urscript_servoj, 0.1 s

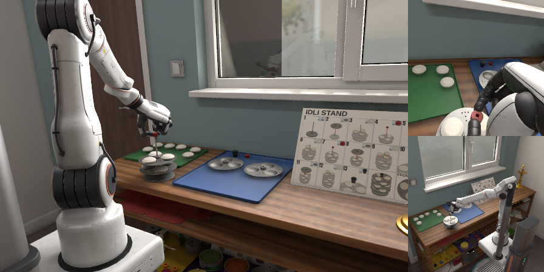R joints -34 1 119 -61 42 101, 583 260 997, 22 32 -92, 82 -57 0, 6, tips 24 47 154, 25 84 157, 9 64 89, -14 61 80, -31 60 73. Torso joints 461. Base. Camera -337 -601 1312, 80 54 -25, 54 -84 -6
servoj([-0.6008, 0.0167, 2.0844, -1.0599, 0.7340, 1.7608])
rq_move(244)
set_thumb([0.024, 0.047, 0.154])
set_index([0.025, 0.084, 0.157])
set_middle([0.009, 0.064, 0.089])
set_ring([-0.014, 0.061, 0.080])
set_little([-0.031, 0.060, 0.073])
set_torso([0.461])
set_base([0.000, 0.000, 0.0000])

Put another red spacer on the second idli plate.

servoj([-0.6013, 0.0298, 2.0988, -1.0839, 0.7139, 1.8030])
rq_move(255)
set_thumb([0.025, 0.055, 0.151])
set_index([0.027, 0.076, 0.153])
set_ring([-0.014, 0.061, 0.079])
set_base([0.000, 0.000, -0.0001])
